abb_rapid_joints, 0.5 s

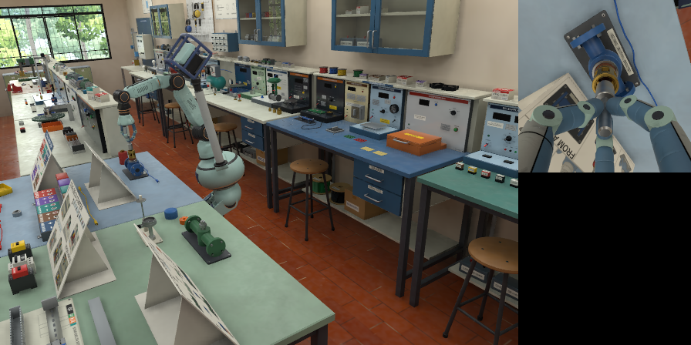R joints -32 8 84 -6 79 -109, 400 234 1076, 0 0 -100, -79 62 0, 5, tips 0 -10 145, 9 5 146, -10 6 146. Torso joints 168. Base. Camera 17 2607 1723, -14 -92 -37, -98 17 -5
MoveAbsJ [-32.2,8.2,83.8,-5.8,78.7,-109.0], vmax, fine, tool0;
g_MoveTo 5.4;
Set_thumb [0.0,-9.7,145.4];
Set_index [9.2,5.2,146.1];
Set_middle [-10.3,5.8,145.6];
Set_torso [168.3];
Set_base [0.0,0.0,0.0];

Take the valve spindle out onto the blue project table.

MoveAbsJ [-23.6,11.9,72.2,-4.3,85.9,-118.4], vmax, fine, tool0;
g_MoveTo 22.9;
Set_thumb [0.0,13.3,130.4];
Set_index [-20.8,-11.9,120.1];
Set_middle [18.7,-10.2,121.6];
